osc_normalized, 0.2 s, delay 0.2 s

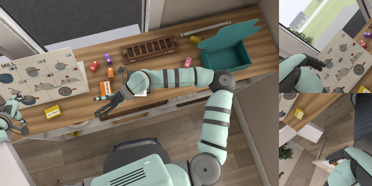R 350 109 361, -18 94 28, -39 19 -90, 81, tips 13 -10 103, 18 89 104, 3 90 105. L 382 376 376, 0 0 -100, -100 0 0, 81, tips 13 10 103, 18 -89 104, 3 -89 105. Base. Camera 175 -24 1172, 24 -5 -97, -18 -98 0

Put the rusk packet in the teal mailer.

[0.336, -0.032, -0.090, 0.072, 0.754, -0.349, -1.00, 0.000, 0.000, 0.000, 0.000, 0.000, 0.000, 0.000, 0.000, 0.000, 0.000, 0.000, 0.000, 0.000, 0.000, 0.000, -1.00, 0.000, 0.000, 0.000, 0.000, 0.000, 0.000, 0.000, 0.000, 0.000, 0.000, 0.000, 0.000]
